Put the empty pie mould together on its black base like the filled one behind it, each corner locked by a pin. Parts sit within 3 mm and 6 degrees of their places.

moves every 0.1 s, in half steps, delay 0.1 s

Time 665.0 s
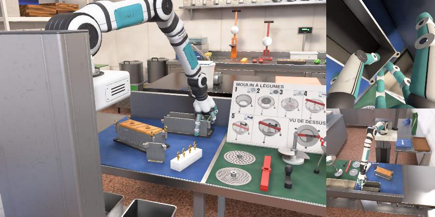C517 R552619594527589536590489458023t500480646i605466636m511515647r488516646l393465634e493488518

Rt500499501i507497494m502502500r500501501
Ri505498496l497499497
R499496498r500499500
R499488498l499500499
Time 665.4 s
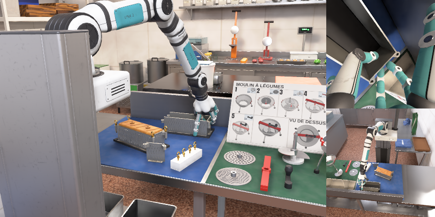C517 R552619594527589536590489458026t500479647i613463629m512517647r488517647l388464630e493487518

R499476498498500501500
R494456493497506505500
R485432484495516510500
R470424467490528517500
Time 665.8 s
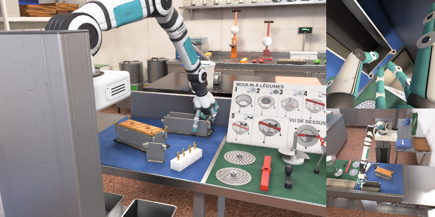C517 R551611593526591533588492454026t500479647i613463629m512517647r487517647l388464629e491480516

R451438445488538522500
R436462429484542525500
R427482419483544528500
R424496416483544528500
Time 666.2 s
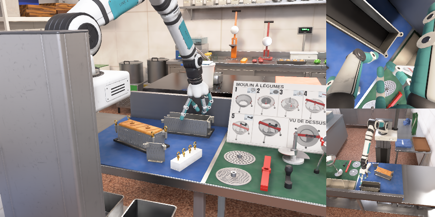C517 R538602579517597518572500431026t500479647i613463629m512517647r487517647l388464629e486466513

R424500416485544527500
R422500416485544527500
R421498415483544528500
R423500414483544528500
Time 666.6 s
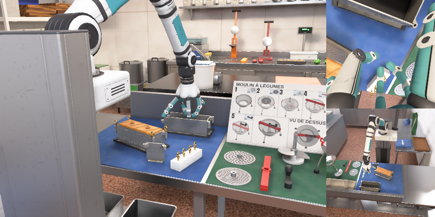C517 R522602562501600504546503411026t500479647i613463629m512517647r487517647l388464629e484458509

R424500416485544527500
R423500414486544529500
R425498413486544529500
R426500415485544527500
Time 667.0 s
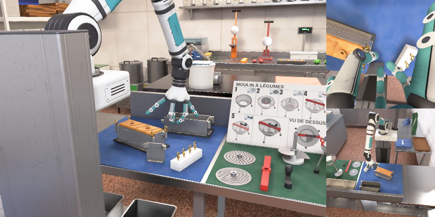C517 R505602544482598497515500401026t500479647i613463629m512517647r487517647l388464629e483453505

R423502414483544528500
R429514421485542527500
R441534432486538525500
R456542448489528520500
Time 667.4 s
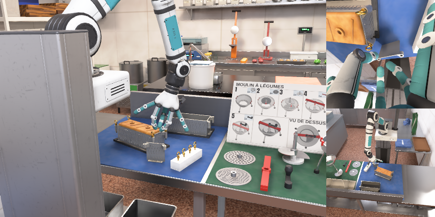C517 R490605528462593495485489402026t500479647i613463629m512517647r487517647l388464629e487454502

R472534468495518512500
R485520484497508505500
R493508492
R499500496500500500500
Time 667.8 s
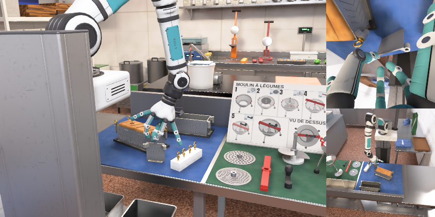C517 R486611523457590496478485404026t500479647i613463629m512517647r487517647l388464629e490458503

hold
hold
hold
R502510499500498500500t500503500m499499500r501499500
R503522497t500506500m497496500r503496500
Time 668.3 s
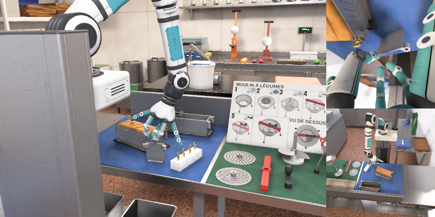C517 R486611523457590496478485404026t500479647i613463629m512517647r487517647l388464629e491458503

R503530497500498500500t500506500
R503532497t500506500m497496500r503496500
R501530498t500506500m497496500r503496500
R499522498t500506500m497496500r503496500
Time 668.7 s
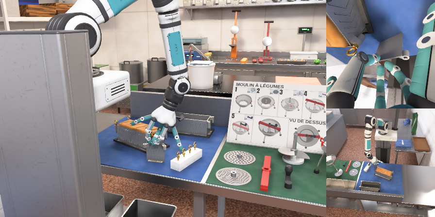C517 R487617523457590495479485403014t500486647i613463629m510513647r490513647l388464629e493464505

R499510498t500506500m497495500r504496500
R499502498t500506499m496495499r504495499
Rt500505499m496495499r504495499
Rt500507496m496495497r504495497
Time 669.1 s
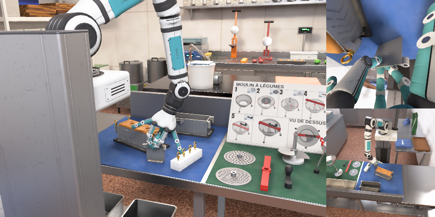C517 R487620523457590495479485403004t500492648i613463629m507509648r493509648l388464629e494465506

Rt500518487i498501502m490487489r510487489l503501503
Rt500528478i495502505m484480481r515480481l506502505
Rt500530475i493503506m483478479r517478479
Ri493502506l506502505
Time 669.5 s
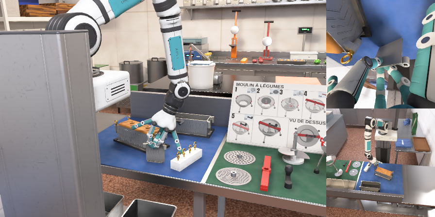C517 R486620523457590495479485403000t500495646i610464632m506507646r494507646l391465633e494465506

Ri494502505r516478480l506502505
Rt500528477i494502505l506502504
R499496498l506502504
R499486498l507502504
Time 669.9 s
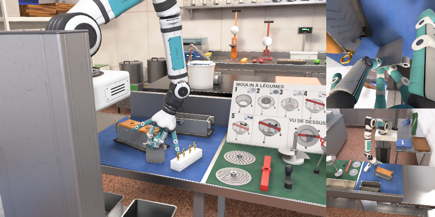C517 R486620523457590495479485403000t500495646i602467638m506507646r495507646l399467638e494465506

R498470499500498500500l507502504
R498442499502496499500l507502504
R500420500504490501500l506502503
R506420507514472498500l505502503
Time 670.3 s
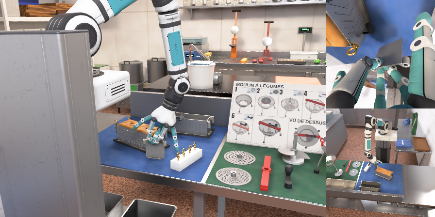C517 R486611523457590495481486403000t500495646i600467640m506507646r495507646l406470643e490456502

R512436513522456496500
R516452518527446492500
R517464524529444492500
R518470526529444492500
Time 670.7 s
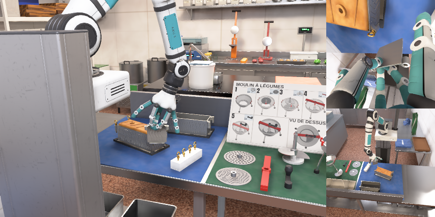C517 R489599527462593497513502401000t500495646i600467640m506507646r494507646l410471645e483447497

R518472528526446490500
R519470530526446488500
R517470530526444488500
R516470533524444489500
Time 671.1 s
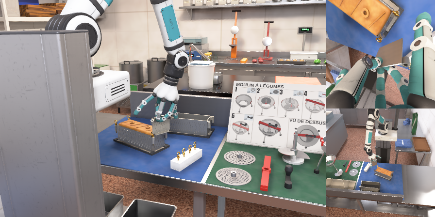C517 R493593533470595501552518417000t500495646i600467640m506507646r494507646l410471645e479443496

R514472535523444487500
R516474539523442485500
R514476540521442486500
R512478542519442486500
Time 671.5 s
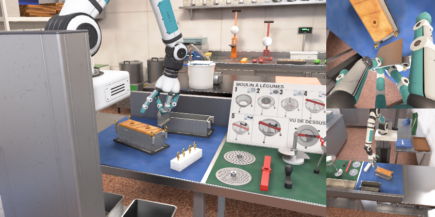C517 R497587542478597506584522450000t500495646i600467640m506507646r494507646l410471645e475440495

R511480545519442486500
R509484545519442486500
R509486545517442487500
R507490546516442485500
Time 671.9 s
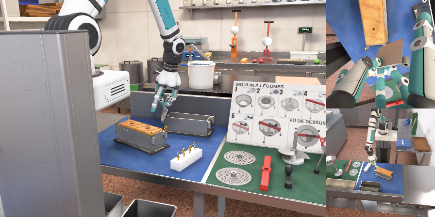C517 R499584552484598511598517492000t500495646i600467640m506507646r494507646l410471645e473440497

R505494546515442485500
R504496549515442485500
R504496549515440485500
R503496547514440483500
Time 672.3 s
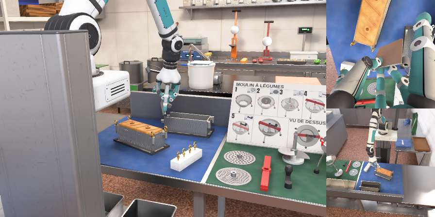C517 R501583563489598516593505536000t500495646i600467640m506507646r494507646l410471645e472442500

R504496549511442482500
R504496549511442482500
R504496551511442482500
R502496551511442482500
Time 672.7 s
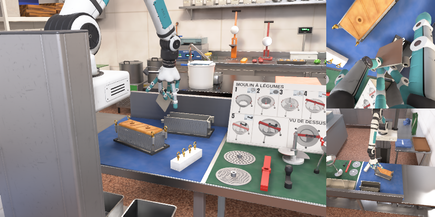C517 R502582574494598520568490572000t500495646i600467640m506507646r494507646l410471645e471445504

R502496551511442482500
R502494551511442480500
R503492553510442478500
R503494553510442478500
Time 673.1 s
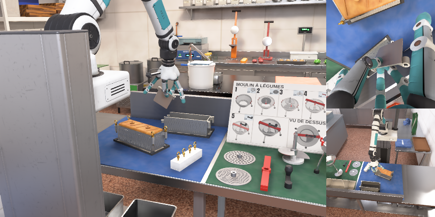C517 R502582586498597525530476593000t500495646i600467640m506507646r494507646l410471645e470448508

R500494552510442478500
R500496552510442476500
R500498552508442477500
R500504550508442477500
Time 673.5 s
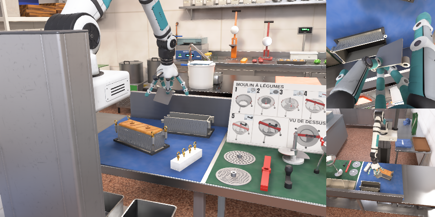C517 R503581598501595531484469594000t500495646i600467640m506507646r494507646l410471645e469452512

R499510548505442476500
R500516542505444476500
R500520537505444476500
R500524535503444474500
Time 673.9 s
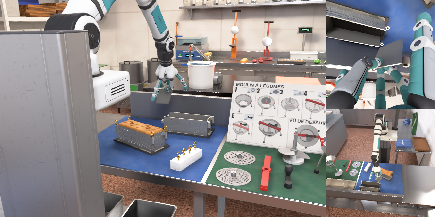C517 R502584608504593536442473577000t500495646i600467640m506507646r494507646l410471645e469458517

R499526534503444474500
R500532529501446475500
R502538520502454479500
R503536510502468485500
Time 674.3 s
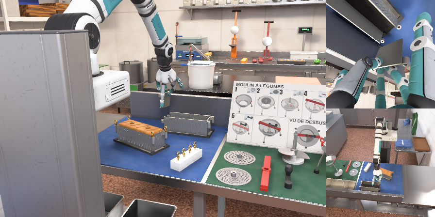C517 R502591616506592538412486546000t500495646i600467640m506507646r494507646l410471645e470466522

R502528501502482491500
R502514499
R501504498
hold
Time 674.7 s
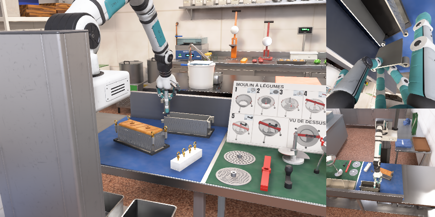C517 R503597617506592540407491535000t500495646i600467640m506507646r494507646l410471645e470469524

R501496496500500500500
hold
R499500498
R499506498499500496500
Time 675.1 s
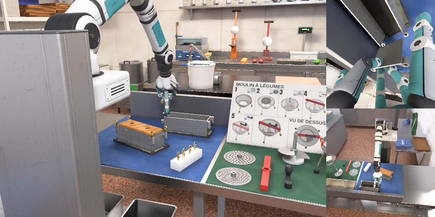C517 R503597617506592540407491535000t500495646i600467640m506507646r494507646l410471645e470469524

R497514497498498494500
R497526497497498497500
R499540496498500499500
R499556496
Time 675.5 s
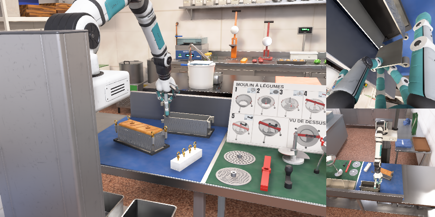C517 R502603617509592538406494535000t500495646i600467640m506507646r494507646l410471645e470473526

R499562498t500527478m483478479r517478479
R501554498
R501540498
R501528496
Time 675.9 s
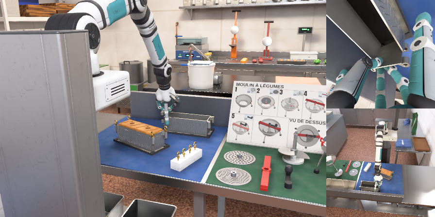C517 R502614617509592538406495535000t500495646i600467640m506507646r495507646l410471645e471481529

R501522496502500501500
R503516497
R503514497501500504500
hold
